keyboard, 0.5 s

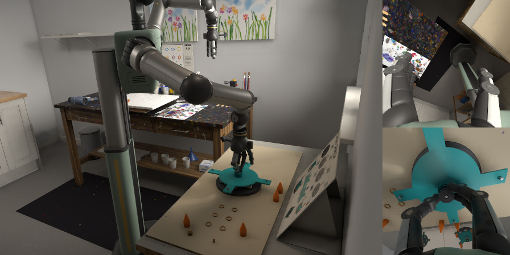R 179 595 1133, -1 100 0, 59 1 81, 24, tips 0 -21 144, 23 11 144, 0 21 146, -23 78 145. L 123 180 1824, 0 100 0, 2 0 -100, 126, tips 0 76 145, 23 -74 147, 0 -74 147, -23 -74 147. Base. Camera 1491, -2 33 94, 100 5 0

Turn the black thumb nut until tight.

R> a1 s1 e21 x15
